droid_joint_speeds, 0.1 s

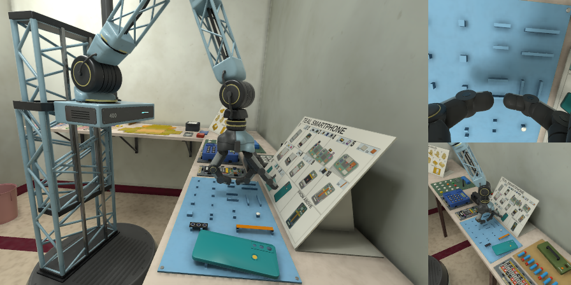R joints 5 40 -5 114 10 23 -32, 658 -91 47, 4 1 -100, 97 26 4, 12, tips 0 -20 157, 30 121 161, 0 15 160, -30 121 161. Torso joints 531. Camera 740 -684 314, -25 94 -22, 96 27 6

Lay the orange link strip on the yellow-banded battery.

[0.61, 0.15, 0.46, -0.36, -0.61, 0.26, -1.36, 0.93, 0.000, 0.000, 0.000, 0.000, -0.007, 0.009, 0.000, -0.016, -0.006, 0.000, 0.000, 0.000, 0.000]
